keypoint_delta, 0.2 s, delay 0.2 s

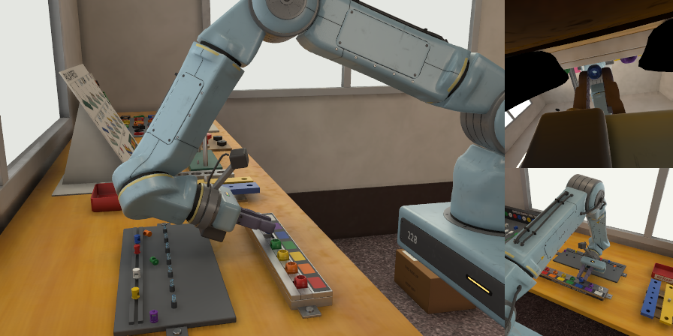R 19 277 738, 90 38 19, -21 0 98, 18. Base. Camera 321, 0 24 97, 100 1 0

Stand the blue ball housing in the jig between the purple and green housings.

R500501502496498517504498483 B500500500
